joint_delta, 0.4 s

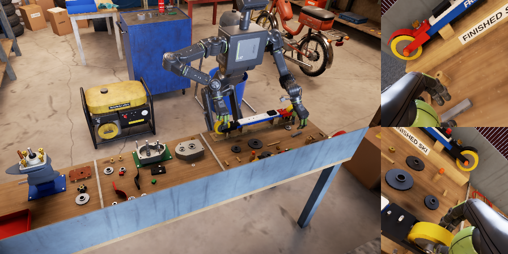R joints 76 80 -98 127 40 -53 65, 416 -315 116, 0 0 -100, 100 0 0, 18, tips 15 29 124, 24 63 125, 6 63 125, -10 43 56, -22 42 51. L joints 32 13 -33 93 4 -85 41, 557 125 69, 1 0 -100, -99 -16 -1, 32, tips 15 -24 124, 24 -70 125, 6 -70 126, -10 -40 66, -22 -39 60. Torso joints 442. Base. Camera 1489 -961 1089, -71 29 -64, 37 93 1

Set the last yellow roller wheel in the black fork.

R486496495494480510512485t502522492i498489496m500489495r500500500l501499501 L500500500500500500500501t500500500i500500500m500500500r500500500l500500500 B500500500
